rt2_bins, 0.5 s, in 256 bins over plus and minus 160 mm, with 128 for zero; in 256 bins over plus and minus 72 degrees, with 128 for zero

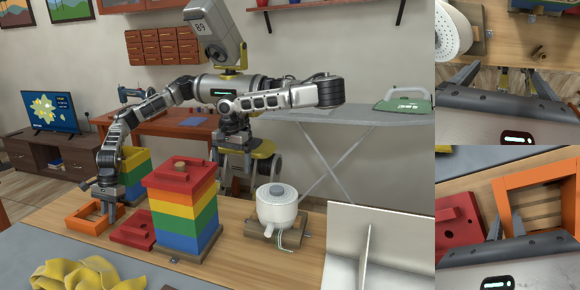R 587 -211 23, 26 3 -97, 10 -99 0, 20. L 330 140 172, 0 0 -100, -5 -100 0, 110. Base. Camera 1100 568 607, -79 -49 -38, -50 86 -7

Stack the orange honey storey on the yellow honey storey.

0 128 128 175 128 128 128 255 128 128 128 128 128 128 0 128 128 128
